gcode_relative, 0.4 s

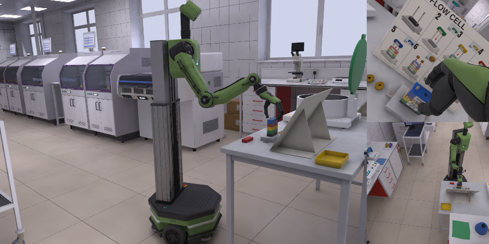R 621 -247 128, 0 0 -100, 96 -28 0, 46, tips 15 17 124, 21 77 125, 4 77 126, -13 78 122. Base. Camera 729 -1861 456, -35 91 -22, 94 35 -4

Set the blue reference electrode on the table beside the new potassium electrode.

G91 G1 X0.9 Y0.0 Z-10.8 A0.4 B-0.4 C0.1 S21.3
M100 (thumb) -0.1 12.4 0.0
M100 (index) 0.0 -11.6 0.0
M100 (middle) 0.0 -12.0 -0.9
M100 (ring) 0.2 -13.3 0.0
